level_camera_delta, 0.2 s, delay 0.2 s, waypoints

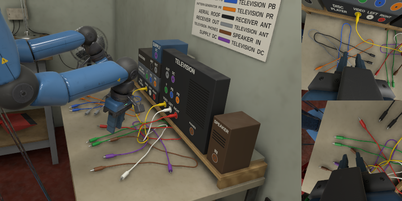R -104 459 746, -18 98 11, 52 0 85, 27. L -150 405 1027, 39 91 16, 38 0 -93, 27. Base. Camera 1308, 2 43 90, 100 -5 0

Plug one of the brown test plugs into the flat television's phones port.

R501500507499436499500 L500500500 B500500500
